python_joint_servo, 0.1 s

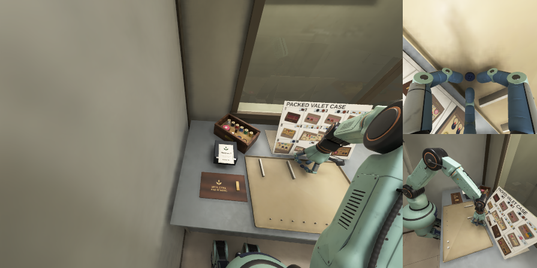R joints 32 39 90 7 44 -154, 447 -296 18, -1 1 -100, -46 89 1, 28, tips 0 -22 132, 19 11 133, -19 11 133. Torso joints 268. Base. Camera 51 217 665, 66 6 -75, 9 -100 0
arm.servo_j([0.564, 0.684, 1.578, 0.116, 0.769, -2.695])
arm.gripper.move(0.028)
arm.move_thumb(0.000, -0.022, 0.132)
arm.move_index(0.019, 0.011, 0.133)
arm.move_middle(-0.019, 0.011, 0.133)
torso.move(0.268)
base.move(0.000, 0.000, 0.000)

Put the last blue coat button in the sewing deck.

arm.servo_j([0.562, 0.708, 1.580, 0.119, 0.743, -2.697])
arm.gripper.move(0.030)
arm.move_thumb(0.000, -0.023, 0.132)
arm.move_index(0.020, 0.012, 0.133)
